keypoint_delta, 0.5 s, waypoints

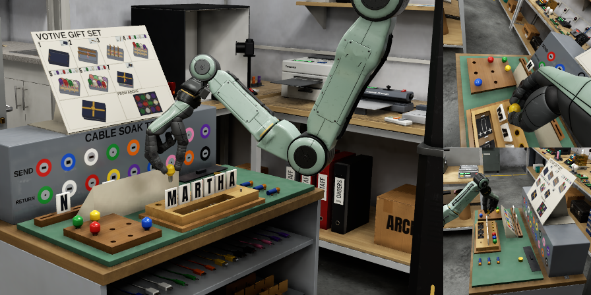R -125 468 1736, 15 98 -12, -99 14 -7, 15, tips 20 40 149, 31 73 150, 8 75 150, -13 52 67. Base. Camera 627, 0 24 97, 100 -1 0

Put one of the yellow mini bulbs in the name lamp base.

R553525597486503501516499503t501512497i499494498m500494498r500500500 B500500500
